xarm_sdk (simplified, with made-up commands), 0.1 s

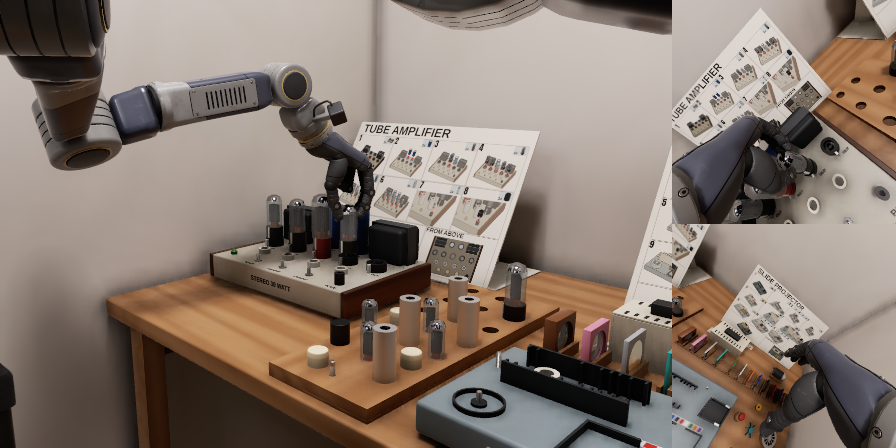R 481 -313 332, 0 0 -100, 100 0 0, 96, tips 15 -12 123, 21 106 124, 4 106 125, -13 107 122, -28 104 102. L 608 332 137, 1 1 -100, -98 19 -1, 22, tips 14 -27 124, 24 -64 125, 6 -63 125, -10 -42 56, -22 -42 51. Base. Camera -147 -355 342, 71 67 -22, 69 -73 0
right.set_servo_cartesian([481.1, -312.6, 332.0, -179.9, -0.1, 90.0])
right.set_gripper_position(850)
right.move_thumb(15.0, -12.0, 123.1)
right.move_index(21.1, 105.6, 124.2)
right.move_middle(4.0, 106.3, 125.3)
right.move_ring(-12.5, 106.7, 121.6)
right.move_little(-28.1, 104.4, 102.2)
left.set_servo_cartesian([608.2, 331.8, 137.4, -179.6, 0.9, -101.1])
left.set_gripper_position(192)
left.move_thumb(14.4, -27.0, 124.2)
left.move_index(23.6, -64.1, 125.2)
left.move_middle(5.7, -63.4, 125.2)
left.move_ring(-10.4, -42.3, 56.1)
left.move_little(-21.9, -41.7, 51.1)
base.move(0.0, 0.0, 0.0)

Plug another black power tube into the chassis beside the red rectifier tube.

right.set_servo_cartesian([481.5, -312.6, 331.8, -179.9, -0.2, 90.0])
left.set_servo_cartesian([607.8, 331.8, 128.7, -179.6, 0.9, -101.2])
left.set_gripper_position(51)
left.move_thumb(18.4, -61.1, 110.2)
left.move_index(21.6, -47.0, 119.2)
left.move_middle(5.7, -47.5, 117.4)
left.move_ring(-10.4, -43.2, 57.0)
left.move_little(-21.3, -40.9, 51.9)
base.move(-0.1, 0.0, 0.0)
